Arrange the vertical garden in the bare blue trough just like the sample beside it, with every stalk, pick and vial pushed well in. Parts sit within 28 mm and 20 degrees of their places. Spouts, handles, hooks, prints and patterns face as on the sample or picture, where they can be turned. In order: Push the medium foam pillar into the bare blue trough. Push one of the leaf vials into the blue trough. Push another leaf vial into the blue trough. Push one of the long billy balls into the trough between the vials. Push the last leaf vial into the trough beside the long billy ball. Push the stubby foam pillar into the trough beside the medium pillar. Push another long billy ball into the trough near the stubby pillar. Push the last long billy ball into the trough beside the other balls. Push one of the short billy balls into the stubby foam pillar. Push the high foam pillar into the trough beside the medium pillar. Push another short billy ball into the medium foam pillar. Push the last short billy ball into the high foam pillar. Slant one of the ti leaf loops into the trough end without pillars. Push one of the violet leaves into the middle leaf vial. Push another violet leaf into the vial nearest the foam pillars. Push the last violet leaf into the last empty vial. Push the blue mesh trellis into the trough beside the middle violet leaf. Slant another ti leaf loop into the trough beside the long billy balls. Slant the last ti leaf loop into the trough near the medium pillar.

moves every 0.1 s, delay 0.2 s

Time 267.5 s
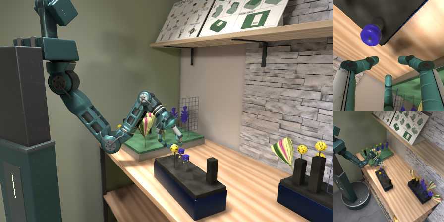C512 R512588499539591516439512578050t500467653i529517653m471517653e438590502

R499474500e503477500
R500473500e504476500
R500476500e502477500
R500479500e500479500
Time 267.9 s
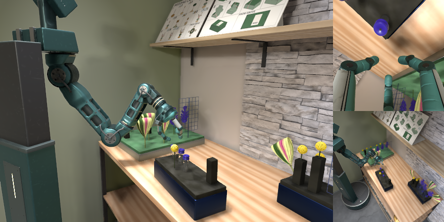C512 R512578499539591517439512578050t500467653i529517653m471517653e439580502

R500480500e500479500
R500480500e499480500
R500479500e499479500
R500479500e499479500
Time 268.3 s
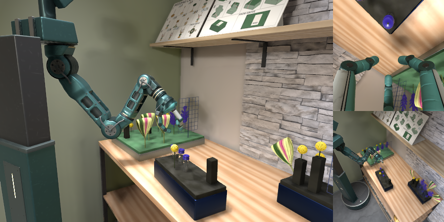C512 R512569499539591516439512578050t500467653i529517653m471517653e439571502

R500478500e500478500
R499478500e500478500
R499478500e500478500
R500479500e500479500
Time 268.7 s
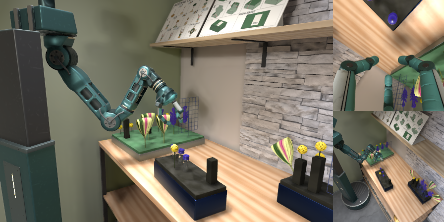C512 R512559499539591517439512578050t500467653i529517653m471517653e439562502

R500480500e500479500
R500479500e500479500
R500479500e500479500
R500479500e500479500
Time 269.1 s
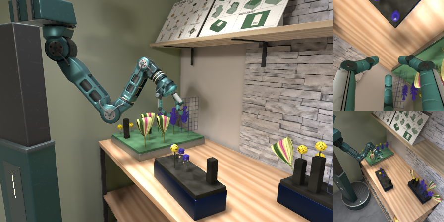C512 R512551499539591516439512578050t500467653i529517653m471517653e439553502

R500480500e499479500
R500482500e497480500
R500486501e495482500
R500490501e497488500
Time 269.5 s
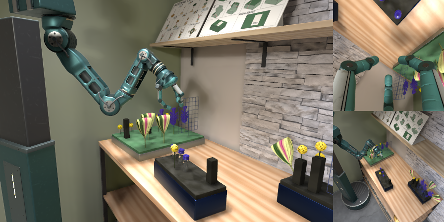C512 R512542499539591516439512578050t500467653i529517653m471517653e439544502

hold
hold
hold
hold
